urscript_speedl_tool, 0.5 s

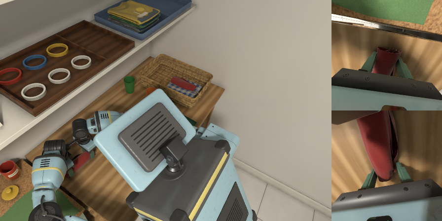R -334 1052 626, 0 100 -1, -81 0 59, 53. L -412 1051 522, 0 100 1, -81 -1 58, 54. Base. Camera 1867, 5 74 67, 100 -7 0

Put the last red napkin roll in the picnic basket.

speedl(in_tool([0.000, 0.000, 0.000, 0.00, 0.00, 0.00]), a=5) # right
rq_move(150) # right
speedl(in_tool([0.000, 0.000, 0.000, 0.00, 0.00, 0.00]), a=5) # left
rq_move(147) # left
set_base([0.000, 0.000, 0.000])
